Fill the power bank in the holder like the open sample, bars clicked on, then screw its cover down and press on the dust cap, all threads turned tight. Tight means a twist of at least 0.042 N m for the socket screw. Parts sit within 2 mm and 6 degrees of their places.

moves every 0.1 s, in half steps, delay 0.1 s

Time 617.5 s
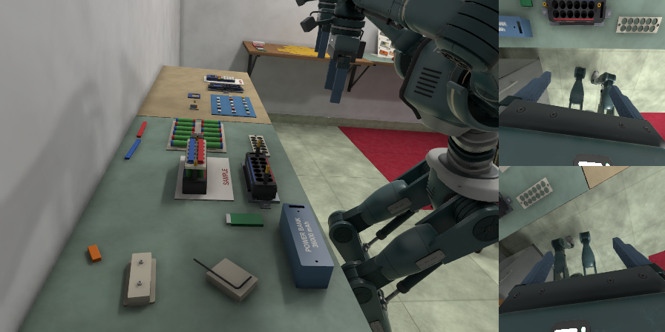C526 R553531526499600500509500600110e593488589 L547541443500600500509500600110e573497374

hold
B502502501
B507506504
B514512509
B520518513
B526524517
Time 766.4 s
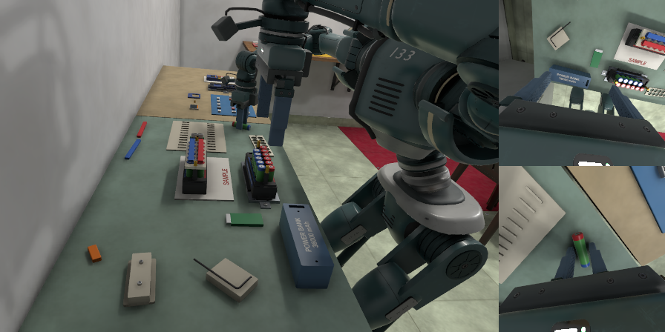C526 R498597524499600500539501592027e559524565 L508541377500600499487500599110e548497316

R500470500500500500496
R500466500
R500468500
R500480500
hold
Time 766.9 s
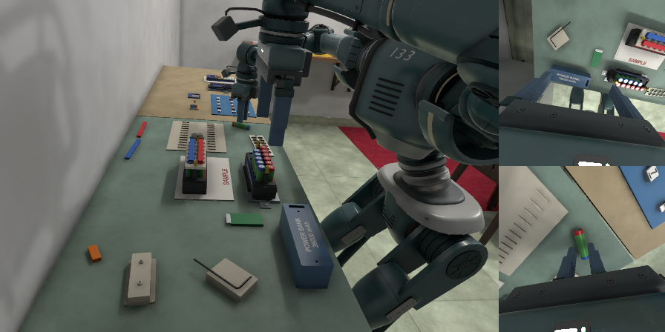C526 R498590523499600500539501592023e561524565 L508541377500600499487500599110e548497316

hold
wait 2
R500514500
R500528500
R498534500
R500530500
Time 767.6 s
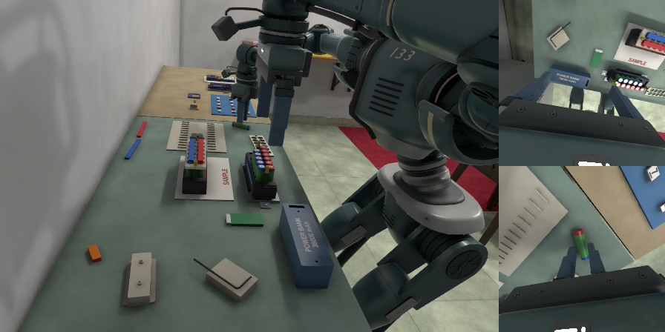C526 R498592523499600500538501592023e560524565 L508541377500600499487500599110e548497316

R500518500
hold
hold
R500500500500500500488
hold
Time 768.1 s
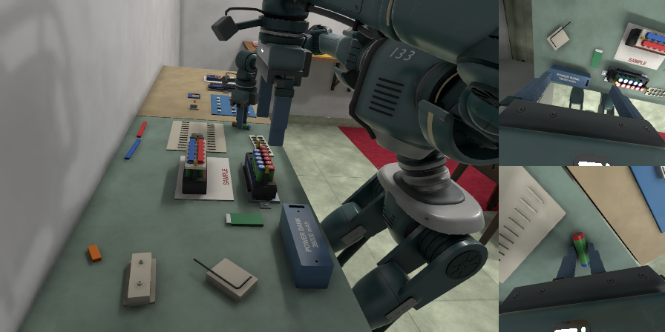C526 R498596523499600499539501592023e559524565 L508541377500600499487500599110e548497316

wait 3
R500500500500500500493
hold
hold
R500486500
R500476500
R500476500
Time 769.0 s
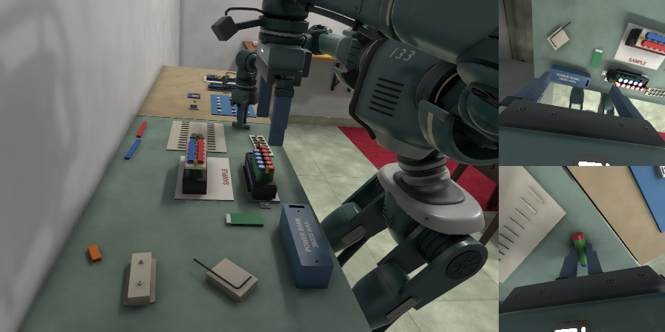C526 R498595523499600500539501592017e560524565 L508541377500600499487500599110e548497316

R500486500
R498506500
R498520500
R500516500
hold
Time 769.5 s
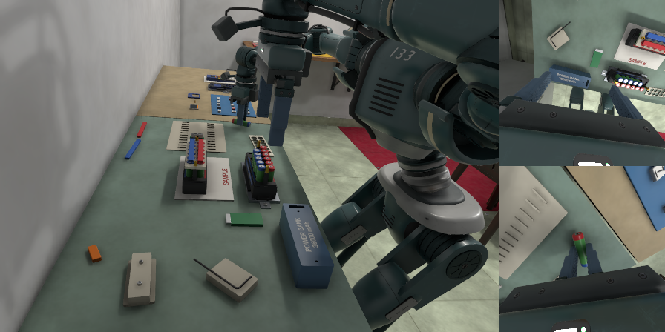C526 R498594523499600499539501592017e560524565 L508541377500600499487500599110e548497316

hold
R500500500
R500504500
R500506500
R500506500
R500506500
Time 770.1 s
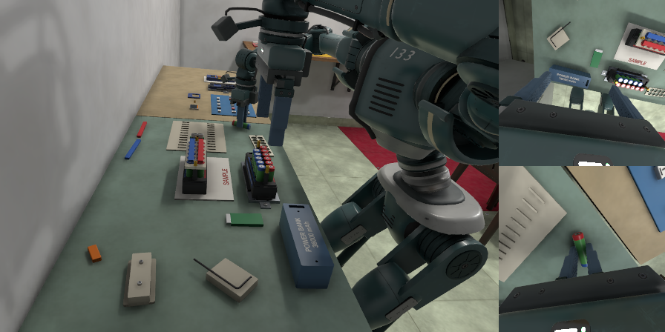C526 R498595523499600499539501592017e559524565 L508541377500600499487500599110e548497316

hold
R500502500500500500510
hold
hold
hold
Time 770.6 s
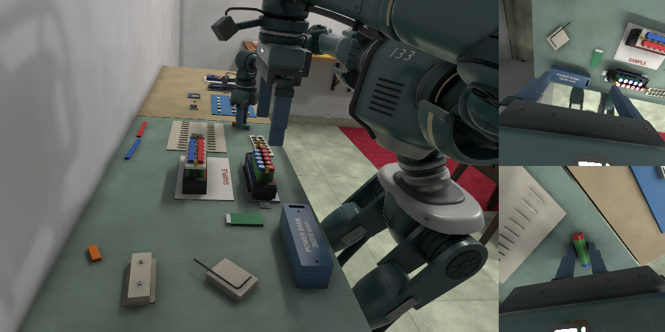C526 R498596523499600499539501592027e559524565 L508541377500600499487500599110e548497316

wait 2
R500486500
R500472500500500500496
R500466500
R500468500
R500480500
